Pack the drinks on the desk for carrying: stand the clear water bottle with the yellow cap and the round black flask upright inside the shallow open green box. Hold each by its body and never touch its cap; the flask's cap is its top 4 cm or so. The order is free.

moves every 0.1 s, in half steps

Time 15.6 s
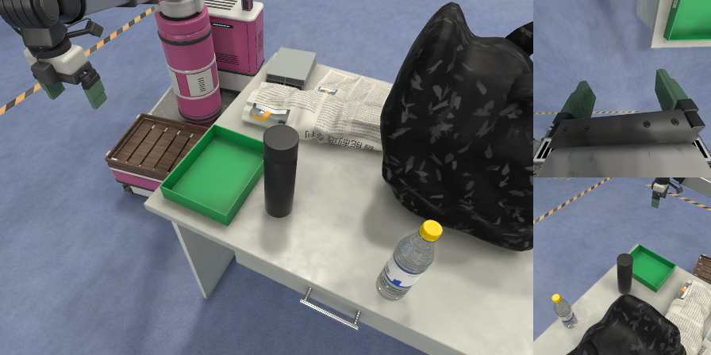C551 R402615395500600500595500470094e403574419

R498498500
R506500499501504496500
R518504500502510490500
R533510499506516483500
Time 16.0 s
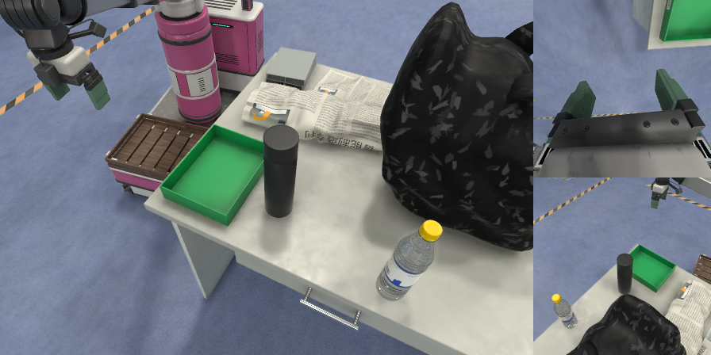C551 R405616395504600501594496465094e403574419

R546514498507522477500
R552514495508526475500
R554514495508526475500
R554514495506526473500
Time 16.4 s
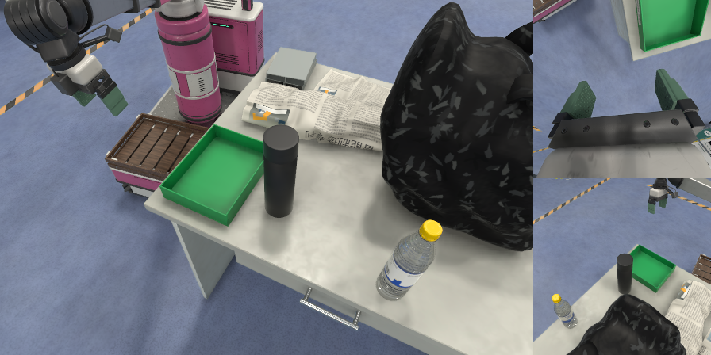C551 R416619395522597504584483449094e405578417

R554514495506526473500
R554514495508526473500
R554514495508526473500
R552514495508526473500
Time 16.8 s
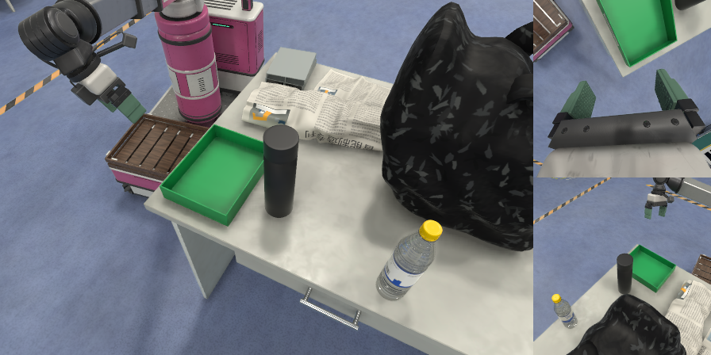C551 R426622394539592503570472434094e407584416

R552514495506526473500
R552514495506526473500
R550512495506526473500
R551512493508526473500
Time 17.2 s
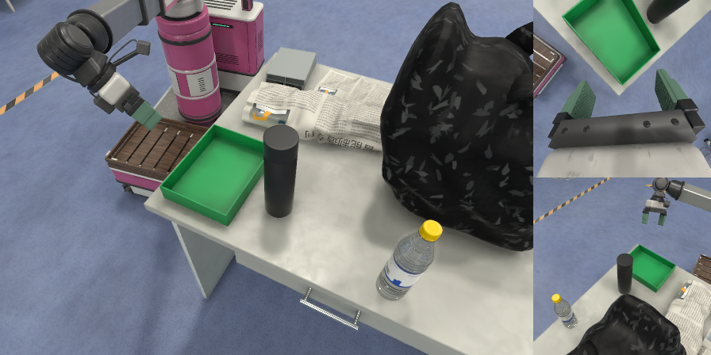C551 R438625393557582498550464421094e410591418

R551512493508526473500
R553512493508526473500
R553512493506526473500
R551514493506526475500
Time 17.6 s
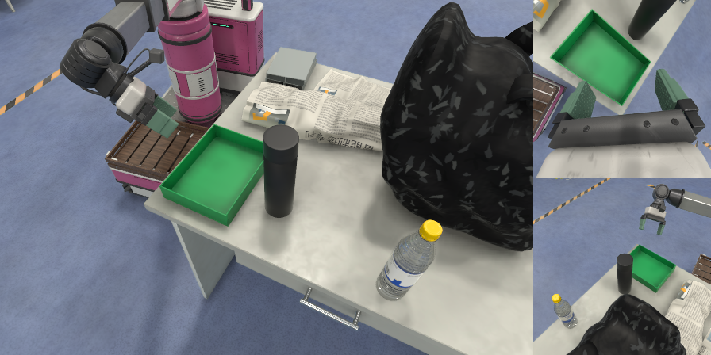C551 R450629391572569489523461411094e414599420

R551512493508526475500
R551512493508526473500
R551512493506526473500
R549510492506526473500
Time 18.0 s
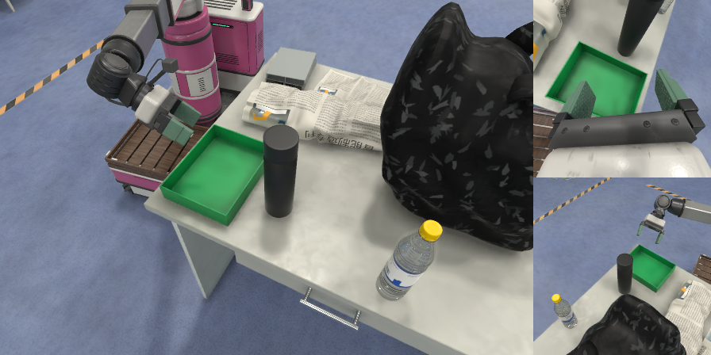C551 R461632390581555478499464407094e420607424

R549512492508526473500
R547512492508526473500
R549512492506526475500
R549512492506526475500
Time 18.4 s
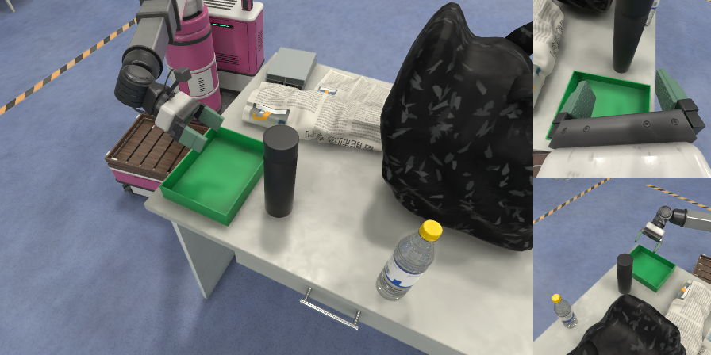C551 R471635388584542466477471407094e427616429

R549512492508526473500
R546510494508526473500
R544512493508526473500
R547512492508526473500
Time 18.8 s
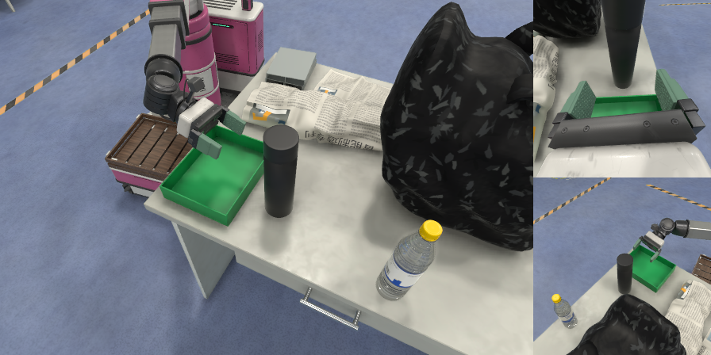C551 R482638386583526450453485413094e436625435

R547512490506526475500
R542510493505524477500
R534508495506522481500
R525506497505516485500
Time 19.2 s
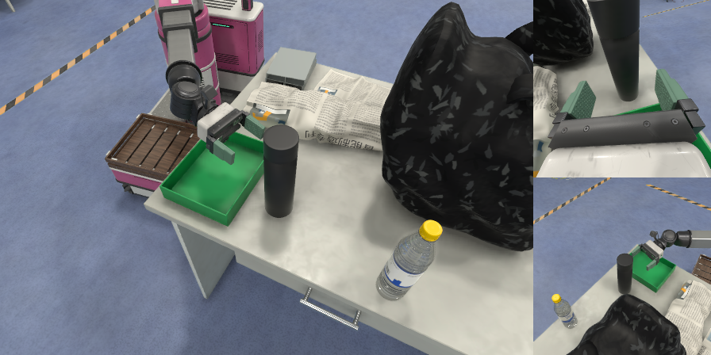C551 R491640385577517438437497422094e447632439

R515504497502510490500
R509500498501504494500
R502498498500502498500
hold
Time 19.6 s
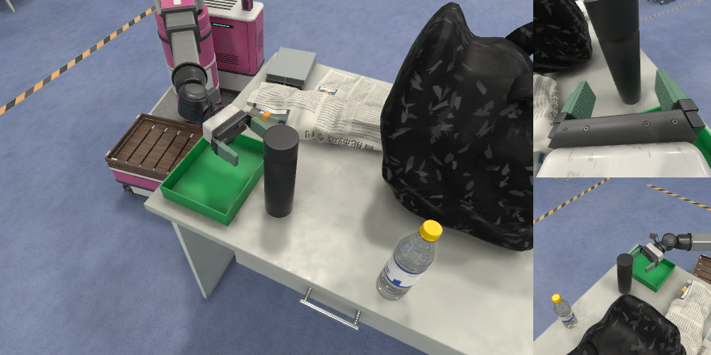C551 R493641384575514435435500424094e450634440

hold
hold
hold
R498496500
hold
R498496500
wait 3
R508504492
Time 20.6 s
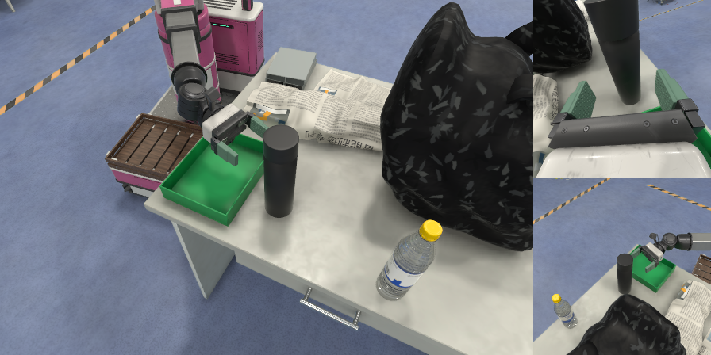C551 R493641384575514435435500424094e450634440

R521510478
R537512463
R545510455
R549506453
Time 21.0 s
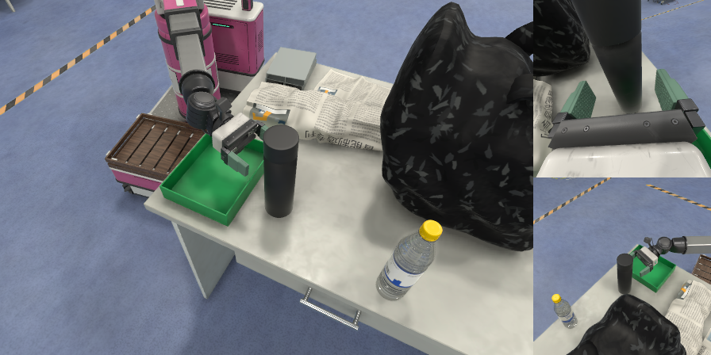C551 R498643379575514435435500424094e456636433

R546502457
R538498465
R528498473
R520498482
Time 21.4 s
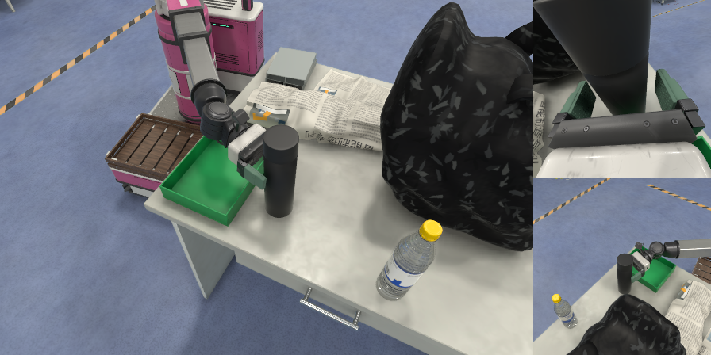C551 R508644370575514435435500424094e464636426

R511498488
R503496495
hold
hold
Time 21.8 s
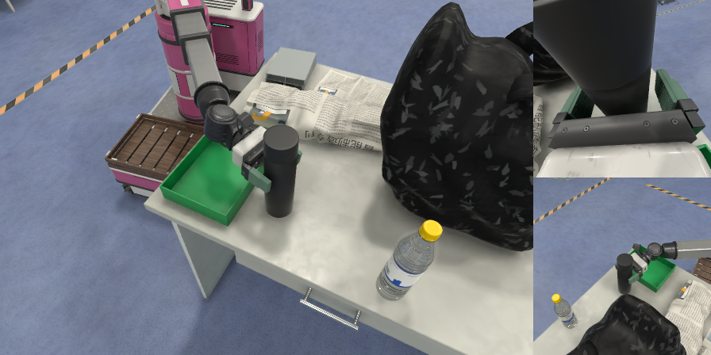C551 R510644368575514435435500424094e466636424

hold
R498498500500500500460
R500498500500500500460
R500498502500500498460
R498498502500500498460
R498498500500500500490
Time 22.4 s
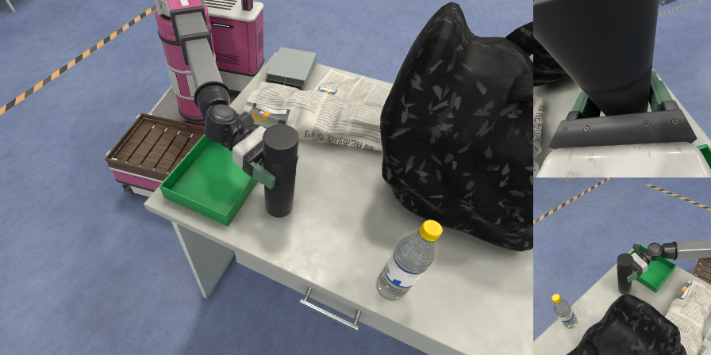C551 R510644369575514435435500424068e466637424

R498498500500500500490
R498492500500500500490
R498480500
R496460501
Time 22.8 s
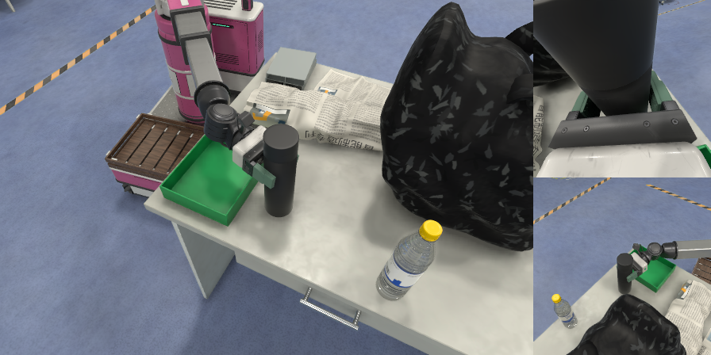C551 R510643368575515435435500424068e466635424

R496438501
R493434503
R493448503
R493466503498502498500
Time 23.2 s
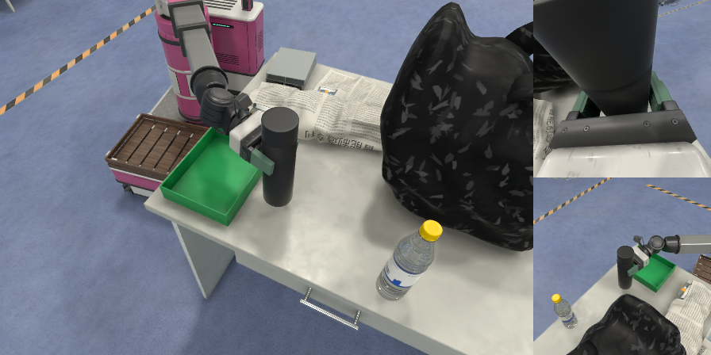C551 R510632369575515435435500424068e465625424

hold
hold
hold
R485476503500502500500
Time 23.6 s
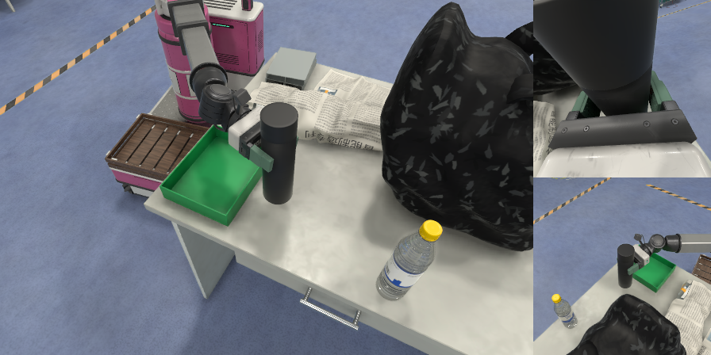C551 R509630369574514435434500425068e465624425

R468458507500506500500
R437458515500514500500
R411470522500522500500
R394484526500530500500
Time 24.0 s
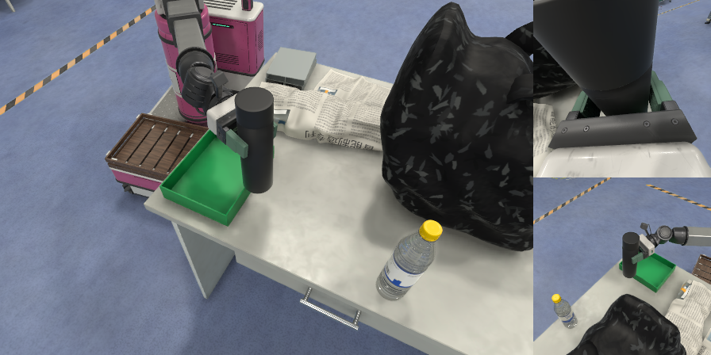C551 R495623372566514426426500433068e458618431

R390492525500534500500
R390496525500536500500
R390498525500536500500
R394504528498534500500
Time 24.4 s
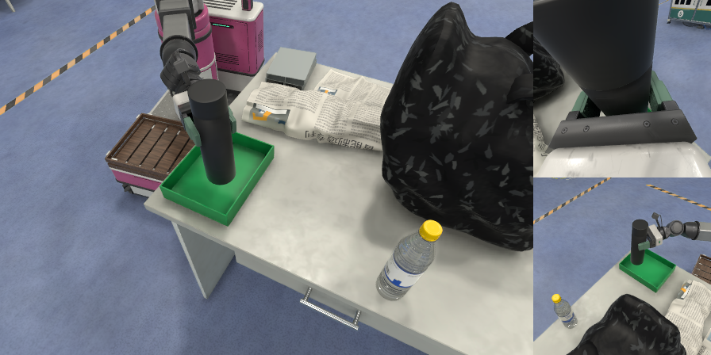C551 R472623378546514412411500454068e446618443

R398514527498528500500
R422538520500520500500
R450558512500512498500
R474566505
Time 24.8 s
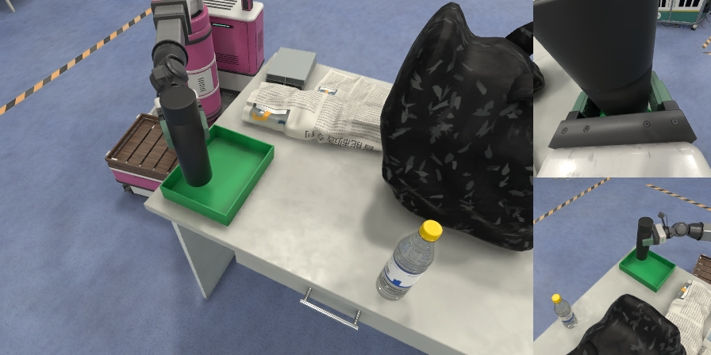C551 R458632381534513407406500465068e437625451

R489558502
R496546501
R498532500
R498522500
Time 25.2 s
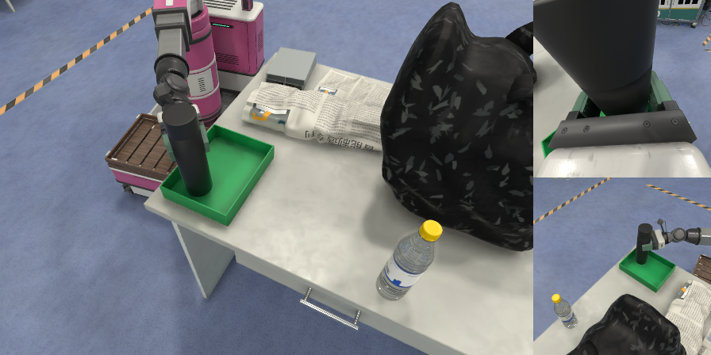C551 R458642381534514407406500466068e436635452

R500512500
hold
hold
R498500500500500500525
hold
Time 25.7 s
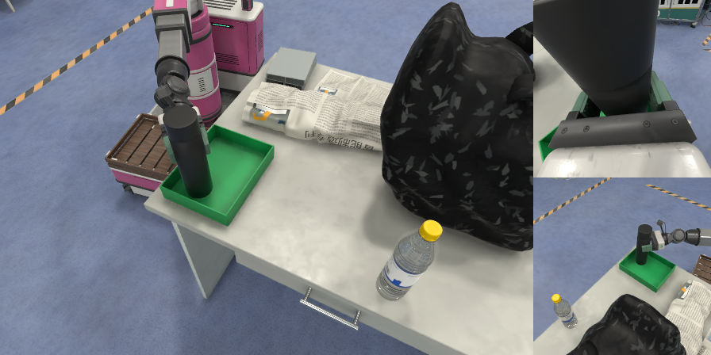C551 R457643381534514407406500466078e436636451

hold
hold
R499498504
R494498519
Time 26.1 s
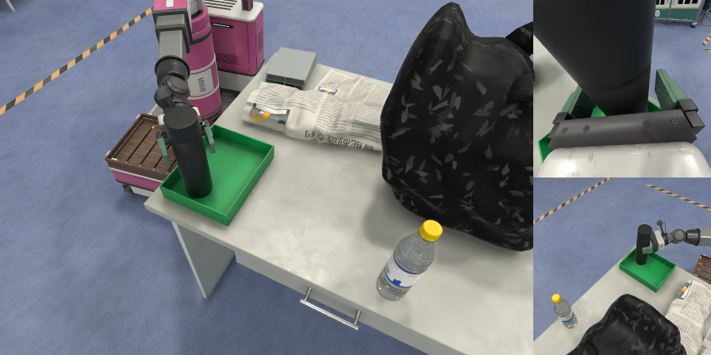C551 R457643382534514407406500466093e436636452

R486498538
R477498558
R480498571
R509498582500498500500
